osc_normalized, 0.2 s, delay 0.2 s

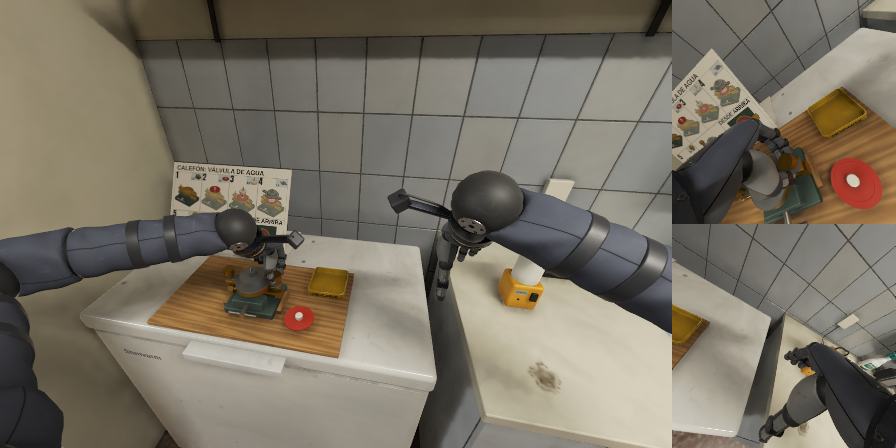R 561 5 222, 0 0 -100, 100 0 0, 96, tips 15 -12 123, 21 106 124, 4 106 125, -13 107 122, -28 104 102. L 523 369 114, 0 0 -100, -96 -29 0, 19, tips 14 -30 124, 24 -63 125, 6 -64 125, -10 -42 56, -22 -41 51. Base. Camera 133 36 555, 78 35 -52, 40 -92 0

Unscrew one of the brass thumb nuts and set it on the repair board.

[0.000, 0.000, 0.000, 0.000, 0.000, 0.000, -1.00, 0.000, 0.000, 0.000, 0.000, 0.000, 0.000, 0.000, 0.000, 0.000, 0.000, 0.000, 0.000, 0.000, 0.000, 0.000, 0.000, 0.000, 0.000, 0.000, -0.007, 0.694, 0.91, 0.000, 0.000, 0.000, 0.000, 0.000, 0.000, 0.000, 0.000, 0.000, 0.000, 0.000, 0.000, 0.000, 0.000, 0.000, 0.000, 0.000, 0.000]
